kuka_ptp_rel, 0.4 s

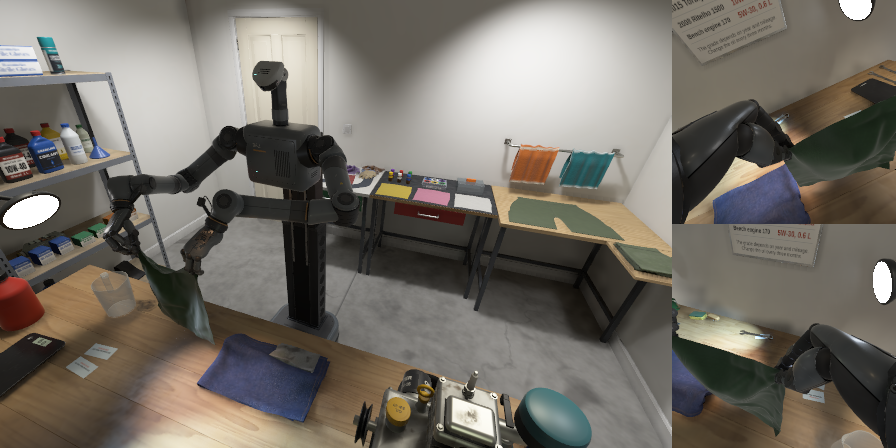R joints 22 45 -13 107 59 -66 36, 621 -207 365, -4 51 -86, 100 7 0, 0, tips 17 42 123, 24 52 125, 6 49 125, -13 48 121. L joints 52 48 -59 112 36 -68 84, 608 28 364, 3 -31 -95, -100 -6 -1, 0, tips 14 -42 124, 24 -49 125, 6 -52 126, -13 -48 121. Torso joints 855. Base. Camera 1104 692 924, -80 -34 -49, -40 92 2

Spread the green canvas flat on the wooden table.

L: GRIP(0.5)
